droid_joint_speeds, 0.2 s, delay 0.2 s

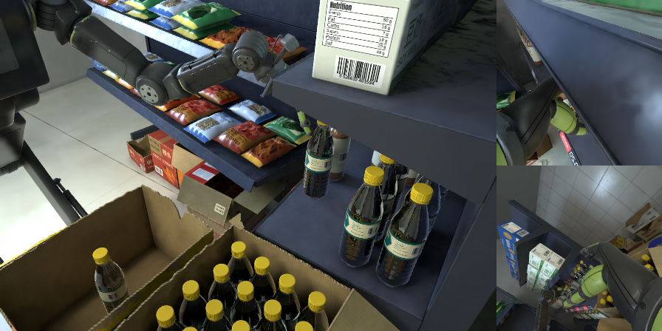R joints 16 40 -1 104 -62 38 -152, 515 -211 1066, 9 98 16, 99 -10 10, 96, tips 15 -12 123, 21 106 124, 4 106 125, -13 107 122, -28 104 102. L joints 51 17 0 67 -8 -73 77, 707 410 926, 58 -19 -79, -29 -96 1, 65, tips 15 -6 124, 24 -87 125, 6 -86 125, -10 -41 66, -21 -39 59. Torso joints 367. Camera 989 -251 1323, -48 65 -59, 81 59 0

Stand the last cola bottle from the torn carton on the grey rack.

[0.00, 0.00, 0.00, 0.00, 0.00, 0.00, 0.00, 0.00, 0.000, 0.000, 0.000, 0.000, 0.000, 0.000, 0.000, 0.000, 0.000, 0.000, 0.000, 0.000, 0.000, 0.000, 0.000, -0.27, 0.07, 0.10, 0.52, 0.08, -0.25, -0.08, 0.32, 0.000, 0.000, 0.000, 0.000, 0.000, 0.000, 0.000, 0.000, 0.000, 0.000, 0.000, 0.000, 0.000, 0.000, 0.000, 0.000]
